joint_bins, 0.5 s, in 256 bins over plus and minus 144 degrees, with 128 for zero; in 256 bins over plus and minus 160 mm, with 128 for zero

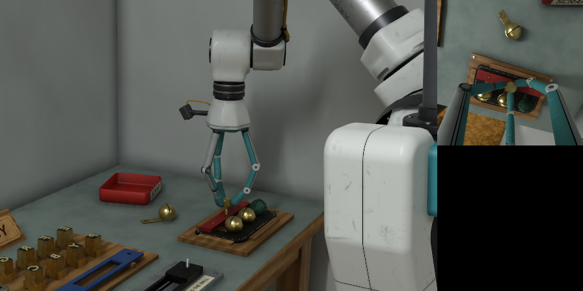R joints 143 -1 142 107 38 44 -144, 539 -399 57, 0 0 -100, -8 -100 0, 18, tips 0 -15 199, 15 8 200, -12 8 199. Torso joints 290. Base. Camera -209 690 534, 56 -79 -27, -81 -58 3

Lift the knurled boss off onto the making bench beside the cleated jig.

122 117 128 126 139 133 159 5 128 128 128 128 129 128 128 128 128 128 128 128 128
